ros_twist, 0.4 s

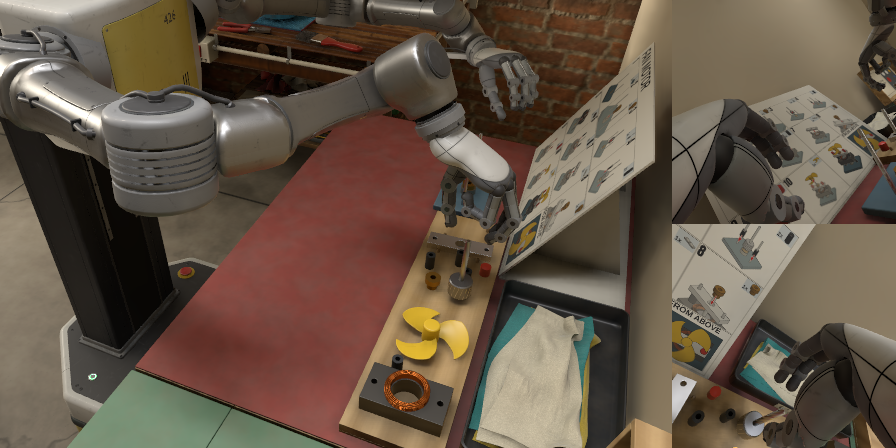R 711 -100 149, -1 -7 -100, 99 -14 0, 44, tips 14 20 134, 26 81 136, 7 80 135, -11 43 71. L 690 325 120, 45 -58 -69, -54 43 -72, 39, tips 14 -23 134, 25 -79 136, 7 -79 135, -11 -80 132. Base. Camera 785 -778 677, -30 72 -63, 92 39 1

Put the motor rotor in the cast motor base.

right_twist: {linear: {x: 0.001, y: -0.026, z: -0.099}, angular: {x: 0.00, y: 0.00, z: 0.00}}
right_gripper: {position: 0.044}
right_thumb: {thumb_x: 0.000, thumb_y: 0.000, thumb_z: 0.000}
right_index: {index_x: 0.000, index_y: 0.000, index_z: 0.000}
right_middle: {middle_x: 0.000, middle_y: 0.000, middle_z: 0.000}
right_ring: {ring_x: 0.000, ring_y: 0.000, ring_z: 0.000}
left_twist: {linear: {x: 0.000, y: 0.000, z: 0.000}, angular: {x: 0.00, y: 0.00, z: 0.00}}
left_gripper: {position: 0.039}
left_thumb: {thumb_x: 0.000, thumb_y: 0.000, thumb_z: 0.000}
left_index: {index_x: 0.000, index_y: 0.000, index_z: 0.000}
left_middle: {middle_x: 0.000, middle_y: 0.000, middle_z: 0.000}
left_ring: {ring_x: 0.000, ring_y: 0.000, ring_z: 0.000}
cmd_vel: {linear: {x: 0.000, y: 0.000}, angular: {z: 0.000}}
